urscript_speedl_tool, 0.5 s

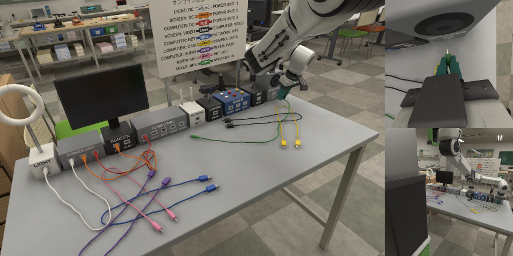R 397 522 1082, -17 93 33, 88 0 47, 12. Base. Camera 1371, -4 53 85, 100 7 0

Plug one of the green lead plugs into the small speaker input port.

speedl(in_tool([0.020, 0.011, 0.007, 0.00, 0.00, 0.00]), a=5)
rq_move(255)
set_base([0.000, 0.000, 0.000])
